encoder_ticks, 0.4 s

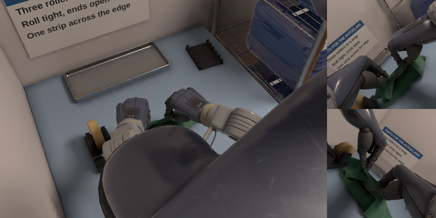R joints -19 -10 -18 107 -31 -32 29, 440 26 931, 49 19 -85, 79 31 53, 0, tips 17 40 125, 23 49 125, 7 46 125, -10 43 56, -22 42 51. L joints -10 -11 6 119 25 -54 -27, 439 107 952, 33 -16 -93, -83 41 -37, 0, tips 16 -44 125, 27 -51 126, 4 -47 126, -10 -43 56, -22 -42 51. Torso joints 660. Base. Camera -54 265 1643, 57 -25 -78, -44 -90 -3
1828,1936,1843,3265,1701,1680,2381,0,17,40,125,23,49,125,7,46,125,-10,43,56,-22,42,51,1939,1921,2119,3406,2333,1434,1745,0,16,-44,125,27,-51,126,4,-47,126,-10,-43,56,-22,-42,51,660,0,0,2048

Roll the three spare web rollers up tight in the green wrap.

1840,1903,1843,3240,1663,1736,2414,0,18,64,115,20,37,120,5,37,120,-10,43,56,-21,42,51,1932,1869,2104,3387,2337,1507,1731,0,17,-67,115,20,-38,120,5,-37,119,-10,-43,56,-21,-42,51,660,0,0,2048
